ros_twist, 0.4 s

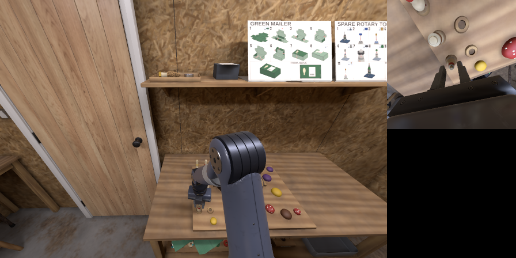R 431 116 72, -1 0 -100, -17 -99 0, 30. Base. Camera 32 153 760, 87 -1 -49, -1 -100 0

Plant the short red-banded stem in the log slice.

twist: {linear: {x: 0.000, y: 0.000, z: -0.025}, angular: {x: 0.00, y: 0.00, z: 0.00}}
gripper: {position: 0.030}
cmd_vel: {linear: {x: 0.000, y: 0.000}, angular: {z: 0.000}}
